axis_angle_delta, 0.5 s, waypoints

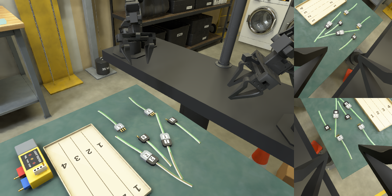R 322 -108 183, 25 44 -86, 94 -34 9, 66. L 303 252 222, 29 -46 -84, -87 -50 -3, 66. Camera 790 403 518, -57 -57 -59, -71 70 2

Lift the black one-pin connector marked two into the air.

right position: 4.3 7.5 -2.3; rotation: 0.30 0.32 0.90 10.6; gripper: 4.8
left position: 9.3 -2.5 -7.1; rotation: 0.20 0.42 -0.88 12.4; gripper: 4.8
